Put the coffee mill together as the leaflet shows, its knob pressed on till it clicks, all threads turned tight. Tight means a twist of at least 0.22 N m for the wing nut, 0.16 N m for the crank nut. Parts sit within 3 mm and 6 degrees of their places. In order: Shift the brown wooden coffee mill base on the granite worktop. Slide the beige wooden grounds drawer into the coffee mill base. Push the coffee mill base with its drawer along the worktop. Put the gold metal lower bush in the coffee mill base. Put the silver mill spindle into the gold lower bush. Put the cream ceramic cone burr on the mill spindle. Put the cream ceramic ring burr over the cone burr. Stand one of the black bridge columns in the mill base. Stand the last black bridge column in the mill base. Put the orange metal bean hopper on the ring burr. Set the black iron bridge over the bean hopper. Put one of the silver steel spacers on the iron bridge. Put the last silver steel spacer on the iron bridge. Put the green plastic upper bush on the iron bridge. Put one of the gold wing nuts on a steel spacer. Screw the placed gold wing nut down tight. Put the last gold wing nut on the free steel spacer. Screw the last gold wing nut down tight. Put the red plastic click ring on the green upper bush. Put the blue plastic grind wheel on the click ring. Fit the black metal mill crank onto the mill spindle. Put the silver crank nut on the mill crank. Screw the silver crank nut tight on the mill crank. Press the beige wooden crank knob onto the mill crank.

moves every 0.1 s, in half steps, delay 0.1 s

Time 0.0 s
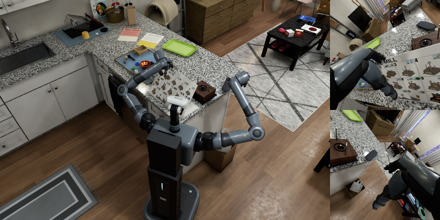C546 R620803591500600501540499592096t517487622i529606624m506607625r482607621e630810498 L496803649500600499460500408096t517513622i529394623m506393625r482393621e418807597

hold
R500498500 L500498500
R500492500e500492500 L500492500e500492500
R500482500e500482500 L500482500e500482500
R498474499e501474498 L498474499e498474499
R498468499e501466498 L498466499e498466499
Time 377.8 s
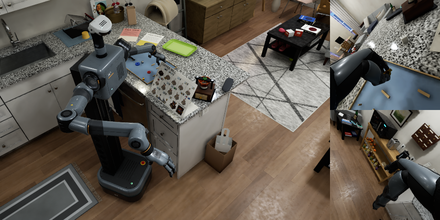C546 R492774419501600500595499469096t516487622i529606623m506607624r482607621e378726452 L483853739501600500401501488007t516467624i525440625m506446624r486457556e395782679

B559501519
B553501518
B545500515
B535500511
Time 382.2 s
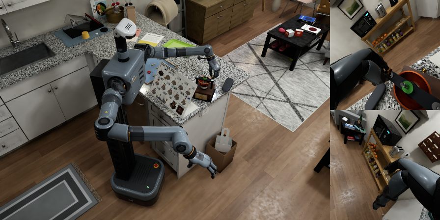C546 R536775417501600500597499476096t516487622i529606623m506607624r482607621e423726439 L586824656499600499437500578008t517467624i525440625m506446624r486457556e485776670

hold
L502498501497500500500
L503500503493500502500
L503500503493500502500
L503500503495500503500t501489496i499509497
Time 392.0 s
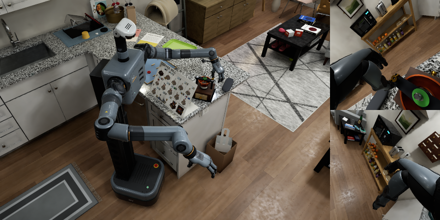C546 R536774417501600500597499476096t516487622i529606623m506607624r482607621e423726439 L594828653500600500437500578052t518490624i526422624m506422624r487460567e494776665

L496498466t498493500
R497500497 L485498467t501492500
L473500476t504492500
R498500499 L466500488t506493500
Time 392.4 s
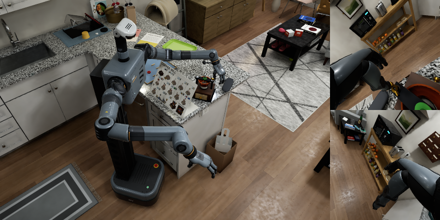C546 R536775417501600500597499476096t516487622i529606623m506607624r482607621e423726439 L595828646500600500437500578049t511488623i526422624m506422624r487460567e493777664

L465500502t506496500
L467502515t506499500
R499498502 L479502526t505502500
L491502534t503504500
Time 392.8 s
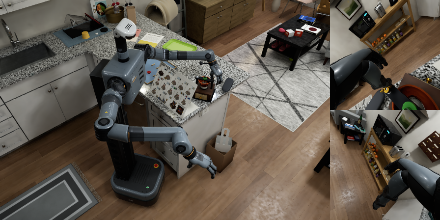C546 R536775416501600500597499476096t516487622i529606623m506607624r482607621e423726439 L588828646500600500437500578040t516479623i526422624m506422624r487460567e487778667

R502498504 L505502535t501506500
L518502532t499508501
L528500523t497508501
L534500509t495506500
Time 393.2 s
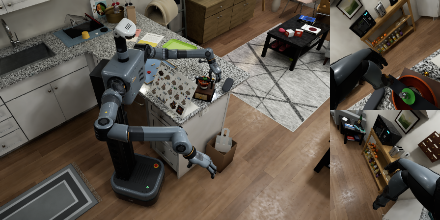C546 R536774417501600500597499476096t516487622i529606623m506607624r482607621e423726439 L588828652500600500437500578043t522482623i526422624m506422624r487460567e488777668

L536500493t494503500
L531500481
L520500472t495497500
L506500467t497495500
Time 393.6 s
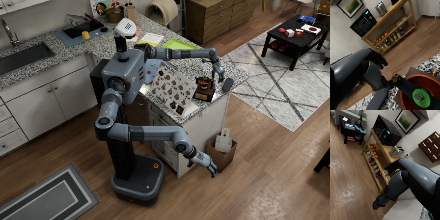C546 R536774417501600500597499476096t516487622i529606623m506607624r482607621e423726439 L595829652500600500437500578052t517491624i526422624m506422624r487460567e494776664

L494498467t499493500
R497500497 L481498469t501492500
L472500477t504492500
R498500499 L465500490t507494500
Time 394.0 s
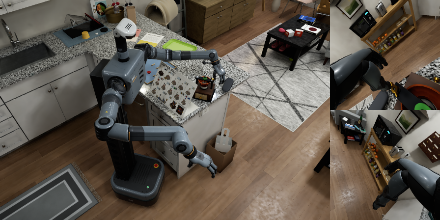C546 R536774417501600500597499476096t516487622i529606623m506607624r482607621e423726439 L594828646500600500437500578048t510487623i526422624m506422624r487460567e493777664

L464500507t507496500
L469502519t506500500
L482502529
L494502533t502505501
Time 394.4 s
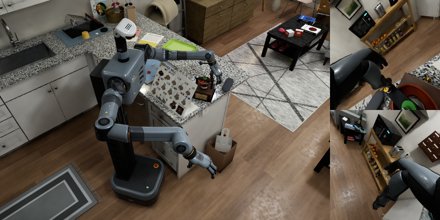C546 R536775416501600500597499476096t516487622i529606623m506607624r482607621e423726439 L588828646500600500437500578040t517478623i526422624m506422624r487460567e487779667

R502500504 L508502535t501507501
L519502531t499508501
L528500520t497507500
L535500508t495505500
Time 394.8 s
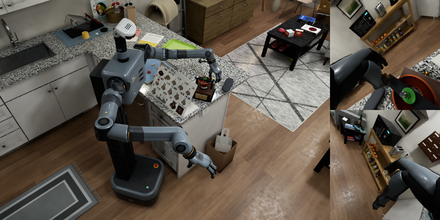C546 R536775417501600500597499476096t516487622i529606623m506607624r482607621e423726439 L588829653500600500437500578044t522483624i526422624m506422624r487460567e488777668

R501500498 L536500490t494503500
R501500498 L530500478t494500500
L518500471t496496500
L504498467t498494500
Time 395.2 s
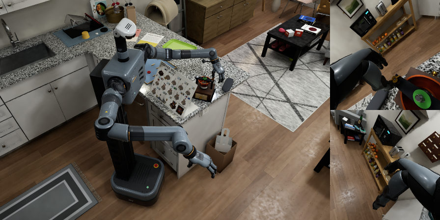C546 R536775417501600500597499476096t516487622i529606623m506607624r482607621e423726439 L595829652500600500437500578052t517491624i526422624m506422624r487460567e495776664

L491498467t499493500
R497500497 L480500471t501492500
L469500480t504493499
R498500499 L464500494t506494500
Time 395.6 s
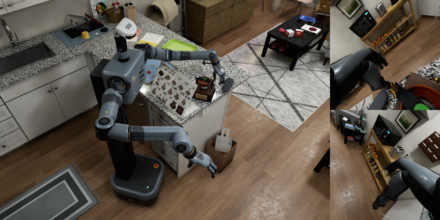C546 R536775417501600500597499476096t516487622i529606623m506607624r482607621e423726439 L594829646500600500437500578048t511486623i526422624m506422624r487460567e493778664

L465500508t506497500
L471502520t505500500
L483502530t504503500
L498502534t503505501
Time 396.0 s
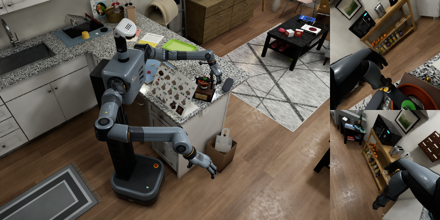C546 R536775416501600500597499476096t516487622i529606623m506607624r482607621e423726439 L588829646500600500437500578039t517478623i526422624m506422624r487460567e487779667

R502498504 L511502534t501508501
L520502529t499509501
R503500503 L529502518t496508501
L536500506t495505500
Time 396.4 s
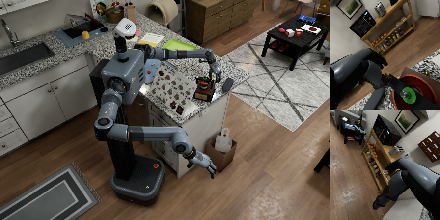C546 R535774416501600500597499476096t516487622i529606623m506607624r482607621e423726439 L589829653500600500437500578044t522483623i526422624m506422624r487460567e488777667

R502500501 L536500490t494502500
L528500479t494499500
L517498483t495496500
L508498491t496492500
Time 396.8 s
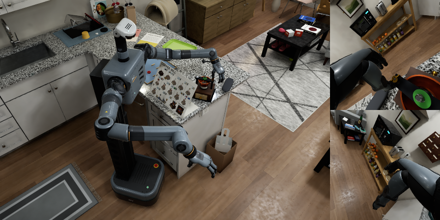C546 R536774417501600500597499476096t516487622i529606623m506607624r482607621e423726439 L595829652499600500437500578054t518493624i526422624m506422624r487460567e495776664

R500502497 L506498492t497489499
R500502497 Lt498487499
L508498493t499486499
Lt501488499
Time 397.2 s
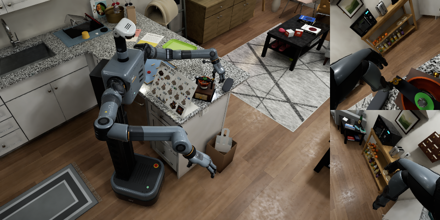C546 R535774417501600500597499476096t516487622i529606623m506607624r482607621e423726439 L595829652500600500437500578052t514490623i526422624m506422624r487460567e495776663

Lt502489500
R501500498 L498498496t504492500e497490510
Lt504496500e497474523
Lt504500500e499462527
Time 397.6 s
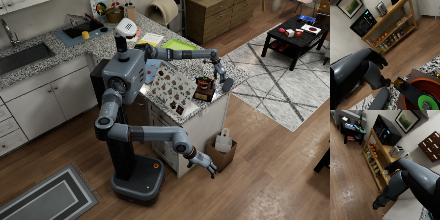C546 R536775416501600500597499476096t516487622i529606623m506607624r482607621e423726439 L596829651500600500437500578040t513479623i526422624m506422624r487460567e496775664

Lt504502501e501458527
R500500503 Lt504505501e503456525
Lt504506501e502456523
Lt504508501e503464515
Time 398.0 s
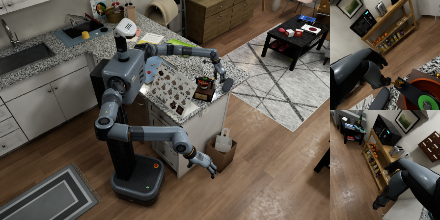C546 R536775417501600500597499476096t516487622i529606623m506607624r482607621e423726439 L596829651500600500437500578038t515477623i526422624m506422624r487460567e496766669

L494500501t504509501
Lt505510501
Lt505510501
Lt505511501
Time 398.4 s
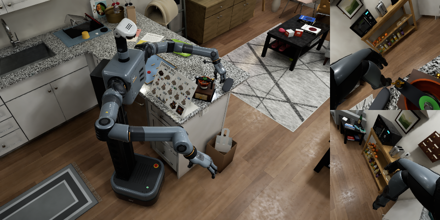C546 R536775417501600500597499476096t516487622i529606623m506607624r482607621e423726439 L597829651500600500437500578040t516479623i526422624m506422624r487460567e497761671

Lt505512501
L492494501500492500500t505513500
L490480502500480500500t505513500
L467474515500470500500t502498500i500505500m500505500
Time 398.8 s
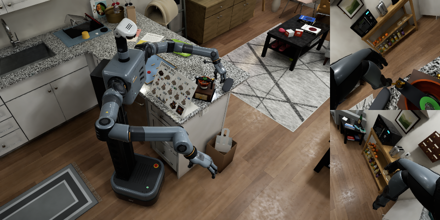C546 R537775417501600500597500476096t516487622i529606623m506607624r482607621e423726439 L597829651500600500436500577042t516480623i526422624m506422624r487460567e497761671

R490496500 L428484535500464500500t500497500
L420494533500456503500t502498501m500505500
L456492516500442500500i500504500m500504500
L492500501500434500500t500493499m500504499r500500499e466502514
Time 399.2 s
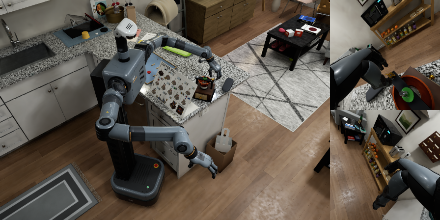C546 R536775417501600500597499477096t516487622i529606623m506607624r482607621e423726439 L586825657500600501417500557035t517478623i526427624m506427624r487460567e483752683

R507504495 L508504493499428502500t500499500i500501500m500502500r500500501e470554499
L509504495500422500500t500496500i500502500m500502500r500500499e476566491
L506500499501418498500t500502500i500501500m500500501r500500501
R497500503 L497500503500414497500t500502500
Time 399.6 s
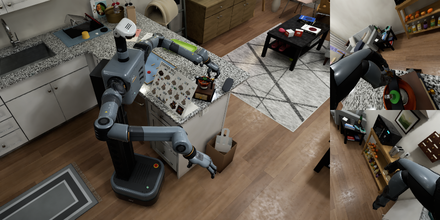C546 R536775416501600500597499476096t516487622i529606623m506607624r482607621e423725439 L585825656499600500400499507028t517475623i526429624m506430624r487460567e477758683

L496496505501412498500
R499498502 L497498503500414500500
L501502498500414500500
L503504497502416501500
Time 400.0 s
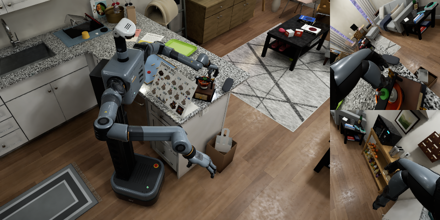C546 R535774417501600500597499476096t516487622i529606623m506607624r482607621e423726439 L585825656501600499417500445030t517476623i526430624m506430625r487460567e480771677

L503510497500444503500e540524460
L500516497500478503500
L496518499
L496518502
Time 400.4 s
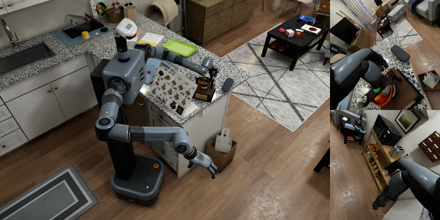C546 R536775416501600500597499476096t516487622i529606623m506607624r482607621e423726439 L586827656500600499446500416030t517476623i526430624m506430625r487460567e487777669

L499516502
L501512498
hold
L501502498
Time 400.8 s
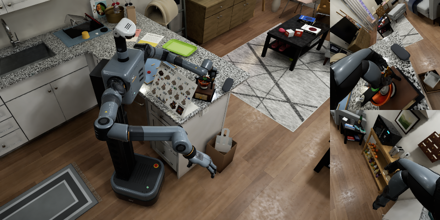C546 R536774417501600500597499476096t516487622i529606623m506607624r482607621e423726439 L585830656500600499446499416030t517476623i526430624m506430625r487460567e487778668

Lt500499500i500501500m500502499
Lt500496500i500504500m500506499
Lm500505500
Lt500496500i500504500m500504500
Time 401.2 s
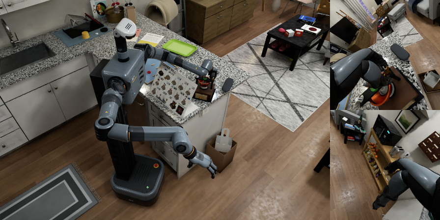C546 R536775417501600500597499476096t516487622i529606623m506607624r482607621e423726439 L585830656500600499446499416027t517475623i525431624m506432624r487460567e487778668

Lt500497500i500504500m500504500
Lt500497500i500504500m500505500
Lt500497500i500499500
Lt500499500m500505500
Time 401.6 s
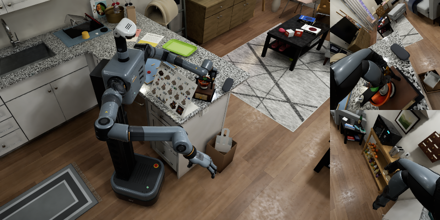C546 R536775417501600500597499476096t516487622i529606623m506607624r482607621e423726439 L585830656500600499446499416018t517471623i525435625m506438624r487460567e487778668

Lt500502500m500505500
Lm500505500
Lm500505500
Lt500497500i500502500m500501500r500500499
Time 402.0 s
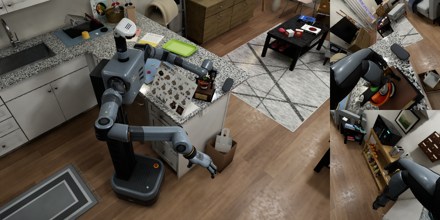C546 R536774417501600500597499476096t516487622i529606623m506607624r482607621e423726439 L585830656500600499446499416017t517472623i525433625m506444625r487460567e487778668

Lt501483496i499508498m500506497r500500498
Lt503471490i499514496m500511493r500500497
L500500500500504500500t503471487i499515494m500512492r500500497
L502498501501534498500t504471486i499515494m500510494r500500497
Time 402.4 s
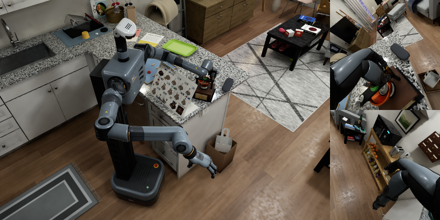C546 R536774417501600500597499476096t516487622i529606623m506607624r482607621e423726439 L585831656500600499446499416006t517466623i525437624m506450622r487460565e487778668

L505498504501572498500t504473487i499516494m500505497r500500497
L505498504500592500500r500500497e456448557
L503498503500596500500r500500497
L504498501500596500500i499517494m500505498r500500497
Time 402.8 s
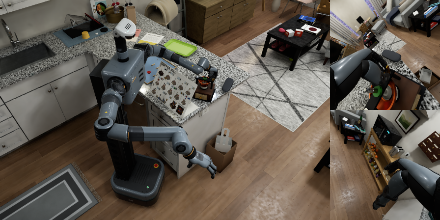C546 R536774417501600500597499476096t516487622i529606623m506607624r482607621e423726439 L585831656499600500415500447002t517463622i525436624m506453620r487460561e480772676

L504498498498596499500
L504498495498588499500m500504498r500499498
L502498494500574500500
L499498494499566502500
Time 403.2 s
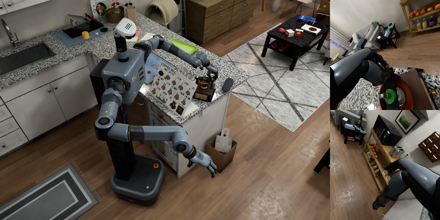C546 R536774417501600500597499476096t516487622i529606623m506607624r482607621e423726439 L585831657500600500401500514002t519463622i525436624m506454620r487460558e478757683

R499502494 L499498492499566502500t501475488i499519493r500499499
L498498490500566500500
L496498492500566500500m500502499r500499499
R498502499 L495498491499568502500
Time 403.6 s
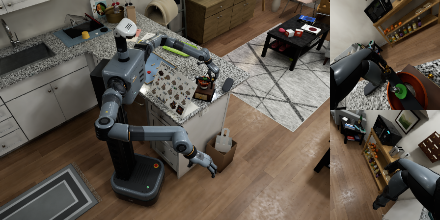C546 R536774417501600500597499476096t516487622i529606623m506607624r482607621e423726439 L586831657500600500419500558002t519463622i525435624m506454620r487458557e484753682

L493498489499568502500
L492498488499568502500m500501500r500499500
L490498487500568503500i499518493m500499500
L489498488500568503500t498475488m500504496
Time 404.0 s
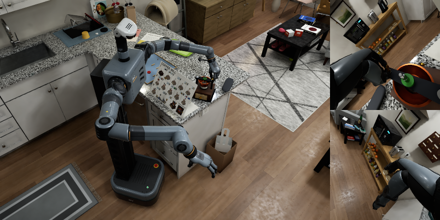C546 R536775417501600500597499476096t516487622i529606623m506607624r482607621e423726439 L587831657501600500455501589002t521463622i525435624m506455620r486457557e493760675

L488498490500548503500
L486498491502522504500
Lt495475488m500501500
hold
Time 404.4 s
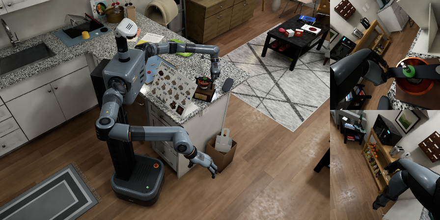C546 R537775417500600500597500476096t516487622i529606623m506607624r482607621e423726439 L587831656501600499485501599000t523463622i525434624m506459616r486457557e502762667

Lt495479490i499516495
R494498498 Lt497491497i500507498
Lt500501500i500499500
Lt500501500m500499500
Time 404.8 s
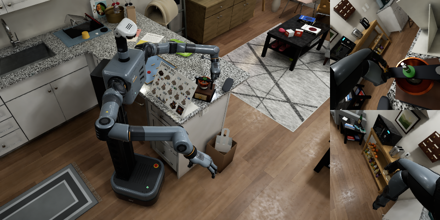C546 R536775417501600500597499476096t516487622i529606623m506607624r482607621e423726439 L587831656501600499485501599001t523464622i525434625m506459617r486457557e502762667

Lt500501500i500498500m500497500
Lt499501500i500497500m500496500
Lt499503500i500495500m500494501
Lt496508500i501493500m500482505r500502504
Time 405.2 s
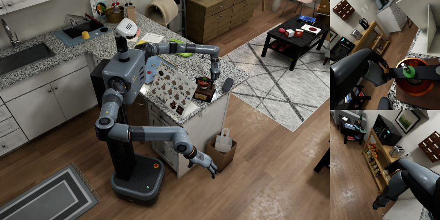C546 R536775417501600500597499476096t516487622i529606623m506607624r482607621e423726439 L587830656501600500486501599008t523467622i526430625m506456617r486457557e502762667

Lt494509501i501494500m500483506r500501505
Lt495505501m500478508r500501505
Li500499500m500477507r500501505
Li500503500m500477507r500501505
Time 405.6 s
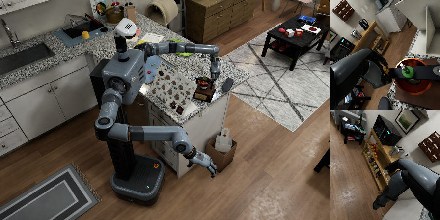C546 R536774417501600500597499476096t516487622i529606623m506607624r482607621e423726439 L586830656501600499487501599028t518475623i526423625m506439622r487458562e502761667

Li500505500m500493502r500501504
Li499506500m500504500
Lm500507499
L499498502i500504500m500505499
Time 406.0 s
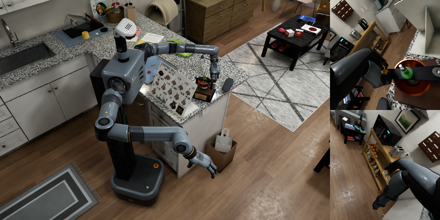C546 R536775417501600500597499476096t516487622i529606623m506607624r482607621e423726439 L585830656500600500487500599031t517475623i526427625m506428626r487460567e502762667

L499482502i500504499
L499460502i500505499
L500436503
L500416503
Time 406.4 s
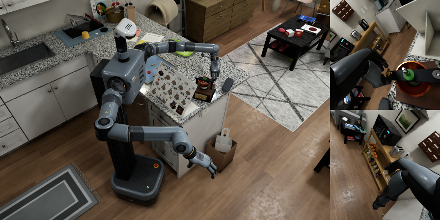C546 R536775417501600500597499476096t516487622i529606623m506607624r482607621e423726439 L585824656500600500487500599027t517475623i526431624m506431625r487460567e501760668

L498404499i500500501e491454524
L498400499
L500398500i500499500
L500400500
